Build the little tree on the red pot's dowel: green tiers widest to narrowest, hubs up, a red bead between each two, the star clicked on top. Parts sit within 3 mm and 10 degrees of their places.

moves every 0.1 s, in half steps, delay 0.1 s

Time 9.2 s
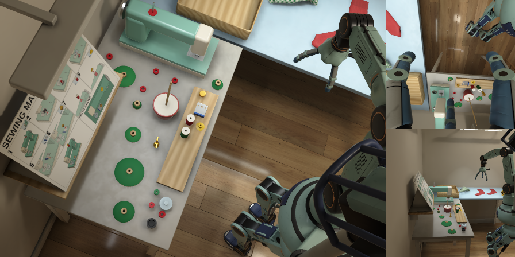C569 R647822424500600499428499430142t500418647i571541647m429541647e650734341

hold
B503500503
B512499511
B525498521
B537498531
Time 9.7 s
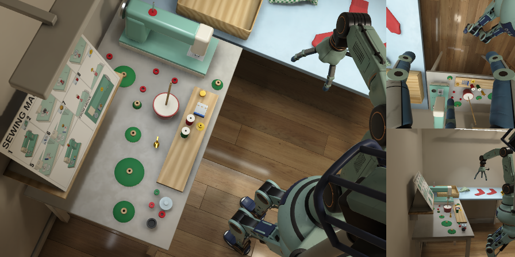C569 R641822426499600500431499428142t500418647i571541647m429541647e646734345

B546498539
B554498546
B559498551
B563498554
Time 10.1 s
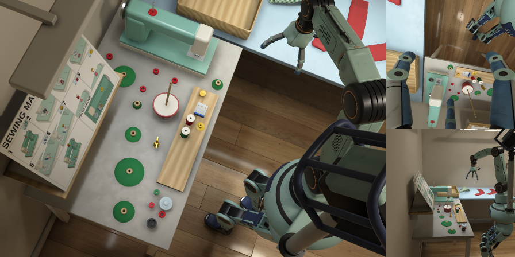C569 R615822439500600499439499421142t500418647i571541647m429541647e633734355

B565497556
B562497554
B560498552
B553499546
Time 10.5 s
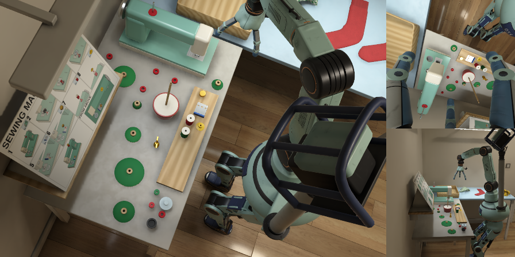C569 R577823451500600499453499412142t500418647i571541647m429541647e608734371

B544498538
B535498530
B523499520
B510499509
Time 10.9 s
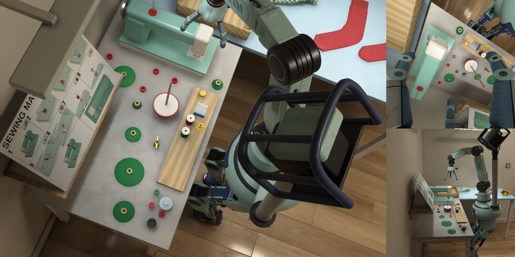C569 R550823455501600499463499407142t500418647i571541647m429541647e589734380

hold
hold
hold
hold
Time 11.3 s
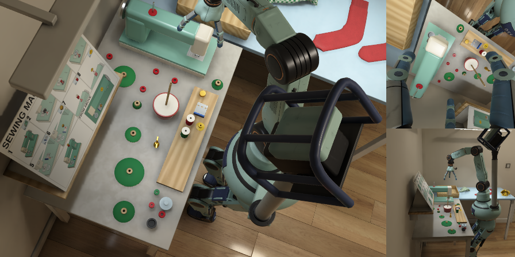C569 R549822455500600499464499407142t500418647i571541647m429541647e586734381

hold
hold
hold
R500502500
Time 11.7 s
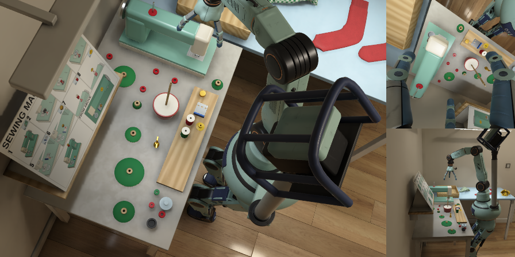C569 R549822455500600499464499407142t500418647i571541647m429541647e586734381

R500516500e500516500
R502534499e499536498
R504546498e499550498
R504544498500500500500e499550498
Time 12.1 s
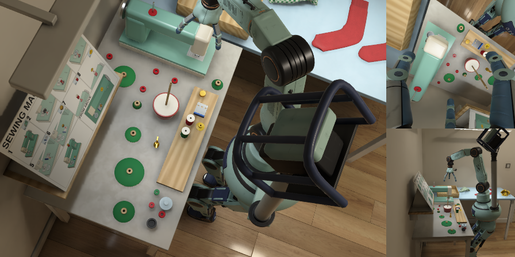C569 R549828455501600499464499407142t500418647i571541647m429541647e586737381

R498540501e499546498
R496534502e501544497
R498518501e501528497
hold
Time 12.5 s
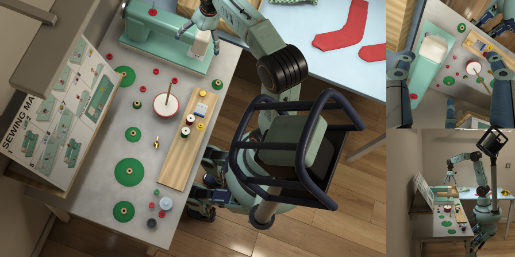C569 R549836455501600499464499407142t500418647i571541647m429541647e586748381

hold
hold
hold
hold
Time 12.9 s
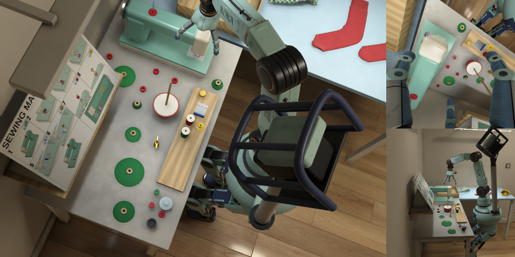C569 R549836455501600499464499407142t500418647i571541647m429541647e586749381

R500500500
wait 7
R499500498t500501500i499500500m501500500
R496502493501500502500t500512500i490494500m510494500
R493502486503502501500
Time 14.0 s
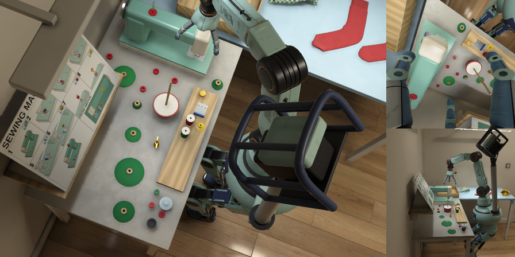C569 R549836455500600499464499407141t500421647i568539647m432539647e586749380

R487504473503506501500t500511499i491495499m509495499
R478506460500512500500t500507499i491495499m509495499
R471508445500518500500t500506500i490495500m510495500
R467510436500522500500t500505500i490494500m510494500
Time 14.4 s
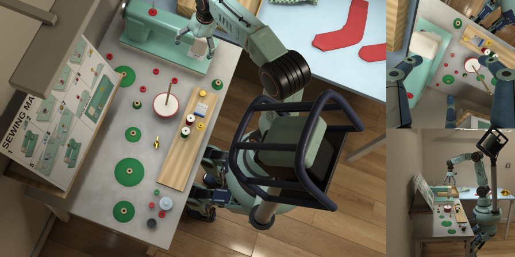C569 R545837448500600500458500409116t500434646i557533646m443533646e587748377

R463510429498526501500t500506500i489494500m511494500
R462512427498528501500t500507500i490494500m510494500
R462514427498530501500t500508500i490494500m510494500
R464514431499530503500t500508500i490494496m510494496
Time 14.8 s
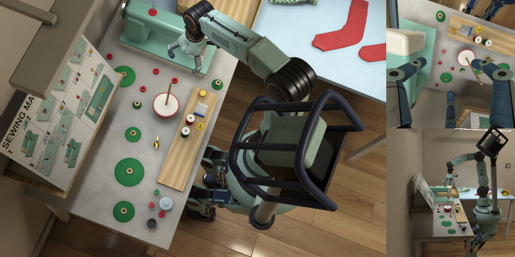C569 R537840432501600500440501420092t500441646i544526647m456526647e590747371

R468516434499530503500t500509500i490494493m510494493
R469516433498530501500t500509500i489494488m511494488
R470518434498530501500t500510499i491495490m509495490
R472524438498530501500t500512493i496498494m504498494
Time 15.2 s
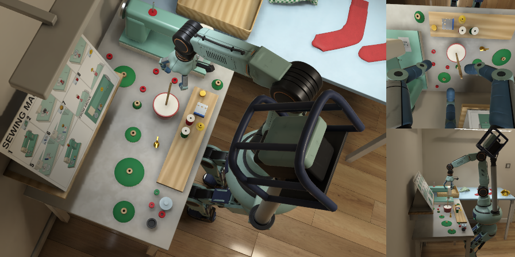C569 R530843417501600501424501435064t500452646i531518637m469518637e593746368

R475530443498528501500t500512489i498498497m502498497
R478536446498528501500t500511489i501500500m499500500
R478546455499530503500t500510497i492495496m508495496
R476554465499530503500t500498503i499500499m501500499
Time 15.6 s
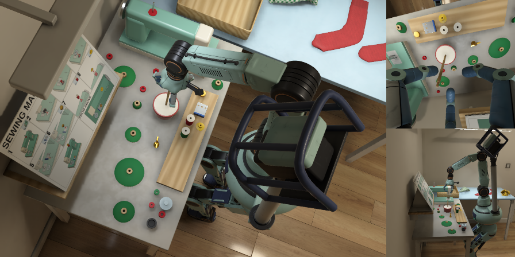C569 R524852404501600501410501457047t500468635i527515633m473515633e592746369

R470558475496530502500t500499500
R464558482496530502500t500502497i498499499m502499499
R459558484498530501500t500510494i489494494m511494494
R457554485500530500500t500501497i501501501m499501501
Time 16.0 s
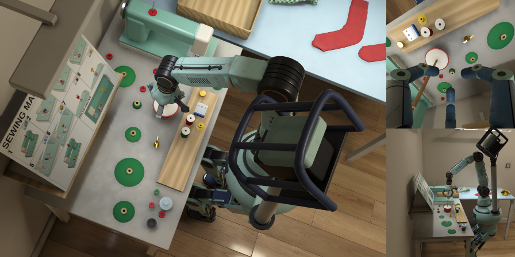C569 R518863399501600500403500476042t500469635i524514631m476514631e584748372

R454554487501530502500
R452556488499528503500
R452558488499528503500i504502501m496502501
R452560488501530502500
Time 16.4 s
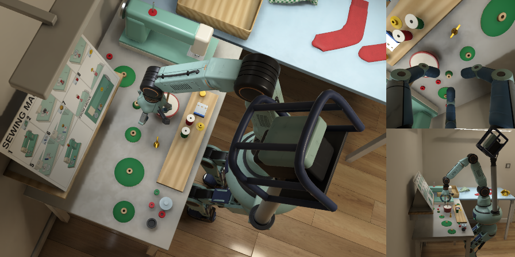C569 R508876396501600500400501498045t500469633i526515633m474515633e571753376

R452564488501530502500
R454566489498528501500
R463566492498524501500
R472564493499520503500
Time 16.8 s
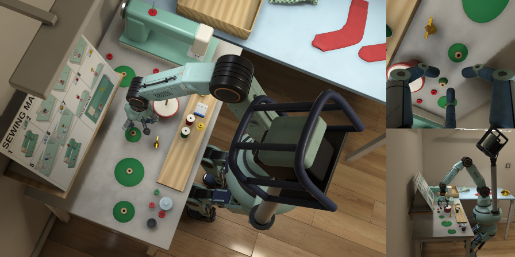C569 R497892394501600500403501522047t500469633i527516632m473516632e553764379

R482554495501516502500
R490542498501512502500
R496530500
R498518501
